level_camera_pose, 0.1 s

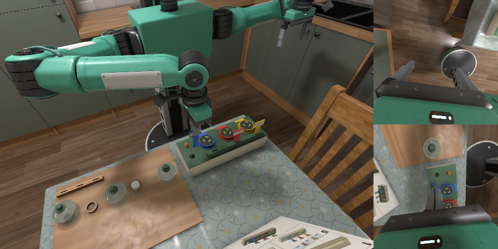R 1 429 398, 0 100 1, -41 -1 91, 2. L 434 350 835, 1 100 0, -91 1 -42, 110. Camera 635, -4 71 70, 100 6 0
R500607349500600501459499591002 L608588459501600500409501458110

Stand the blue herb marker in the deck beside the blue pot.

R512607351500600500459500591000
